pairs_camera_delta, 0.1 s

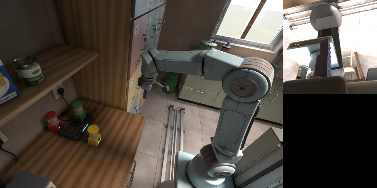R 19 9 674, -12 77 62, 25 -58 77, 72. Base. Camera 748, 12 -77 -62

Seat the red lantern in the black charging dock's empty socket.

position x=+0 y=+0 z=+1 rotation rx=-0.1 ry=+0.0 rz=+0.0 | base forward=+0 left=+2 turn_left=+0.0
